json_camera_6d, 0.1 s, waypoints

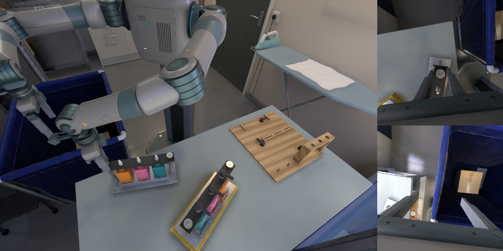R -604 -2 748, -1 67 74, -46 -66 59, 128. L -335 156 683, -1 67 74, -44 -67 60, 37. Base. Camera 789, 1 -67 -74
{"right": {"position": [-0.604, -0.002, 0.748], "rotation": [-0.886, 0.336, -0.319, -0.463, -0.661, 0.591], "gripper": 0.128}, "left": {"position": [-0.335, 0.156, 0.683], "rotation": [-0.897, 0.320, -0.304, -0.441, -0.667, 0.600], "gripper": 0.037}, "base": [0.000, 0.000, 0.000]}

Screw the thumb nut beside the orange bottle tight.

{"right": {"position": [-0.605, -0.002, 0.748], "rotation": [-0.886, 0.335, -0.319, -0.463, -0.662, 0.590], "gripper": 0.128}, "left": {"position": [-0.335, 0.156, 0.683], "rotation": [-0.241, 0.718, -0.653, -0.971, -0.184, 0.155], "gripper": 0.037}, "base": [0.000, 0.000, 0.000]}
